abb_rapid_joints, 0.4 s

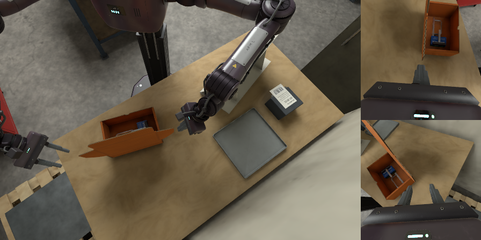R joints 102 26 -124 50 -37 55 64, 689 -145 1101, 8 62 -78, 98 -21 -7, 45. L joints 102 72 -108 106 -58 16 63, 504 264 1061, 21 -43 -88, -90 -43 0, 0. Torso joints 831. Base. Camera 713 288 1786, -32 -4 -95, -15 99 1
T_ROB_R: MoveAbsJ [102.4,25.6,-124.2,50.4,-37.5,55.4,64.1], vmax, fine, tool0;
T_ROB_R: g_MoveTo 44.8;
T_ROB_L: MoveAbsJ [102.0,72.1,-107.6,105.6,-57.9,15.9,62.7], vmax, fine, tool0;
T_ROB_L: g_MoveTo 0.0;
Set_torso [830.9];
Set_base [0.0,0.0,0.0];

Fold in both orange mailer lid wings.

T_ROB_R: MoveAbsJ [98.9,21.8,-124.2,45.9,-33.9,57.5,61.6], vmax, fine, tool0;
T_ROB_L: MoveAbsJ [103.2,68.8,-109.4,99.2,-56.0,19.4,60.7], vmax, fine, tool0;
T_ROB_L: g_MoveTo 0.3;
Set_base [0.1,0.0,0.0];
